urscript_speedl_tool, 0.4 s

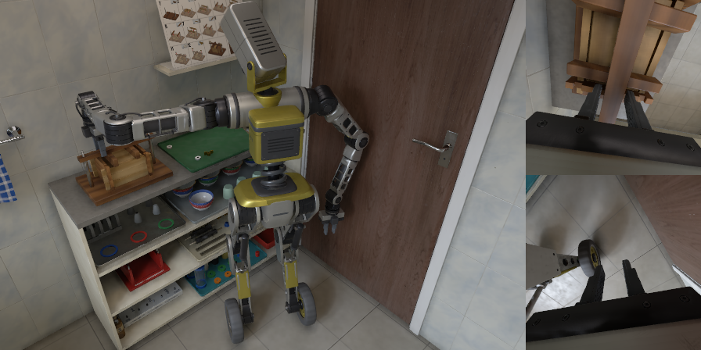R 321 1278 1450, 0 100 0, 96 0 27, 30. L -628 759 1329, 0 100 0, 65 0 -76, 38. Base. Camera 1743, 0 55 84, 100 0 0

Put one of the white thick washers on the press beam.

speedl(in_tool([0.000, 0.000, 0.000, 0.00, 0.00, 0.00]), a=5) # right
rq_move(185) # right
speedl(in_tool([0.028, 0.005, -0.072, 0.00, 0.00, 0.00]), a=5) # left
rq_move(166) # left
set_base([0.000, 0.000, 0.000])
